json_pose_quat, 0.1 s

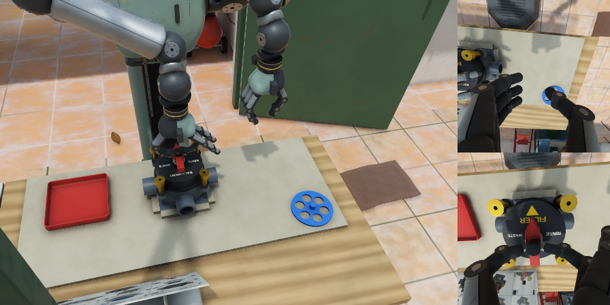R 493 -3 174, 0 -1 -100, -1 100 -1, 30, tips 0 -25 129, 23 103 129, 0 22 130, -23 103 129. L 465 238 260, 0 1 -100, 0 100 1, 37, tips 0 28 145, 23 -27 146, 0 -27 146, -23 -27 146. Base. Camera 1189 -75 930, -65 20 -73, 25 97 4
{"right": {"position": [0.493, -0.003, 0.174], "rotation": [0.001, 0.006, -1.000, 0.006], "gripper": 0.030, "thumb": [0.000, -0.025, 0.129], "index": [0.023, 0.103, 0.129], "middle": [0.000, 0.022, 0.130], "ring": [-0.023, 0.103, 0.129]}, "left": {"position": [0.465, 0.238, 0.260], "rotation": [0.002, 0.001, -1.000, -0.004], "gripper": 0.037, "thumb": [0.000, 0.028, 0.145], "index": [0.023, -0.027, 0.146], "middle": [0.000, -0.027, 0.146], "ring": [-0.023, -0.027, 0.146]}, "base": [0.000, 0.000, 0.000]}

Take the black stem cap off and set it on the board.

{"right": {"position": [0.493, -0.003, 0.175], "gripper": 0.027, "thumb": [0.000, -0.023, 0.129], "middle": [0.000, 0.019, 0.130]}, "left": {"position": [0.465, 0.239, 0.260], "rotation": [0.002, 0.005, -1.000, -0.004], "gripper": 0.038}}
